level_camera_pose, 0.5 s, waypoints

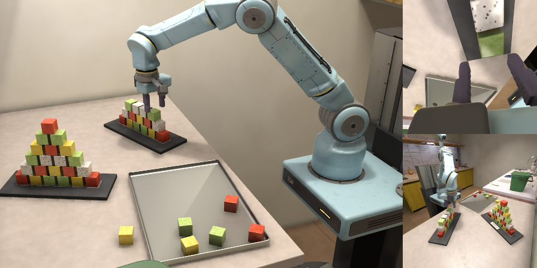R -157 539 1249, 0 100 0, 69 0 72, 47. Base. Camera 1543, 0 45 89, 100 0 0
R461635562500600500569500572047 B500500500

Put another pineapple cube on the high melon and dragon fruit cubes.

R470636515499600500579500561047
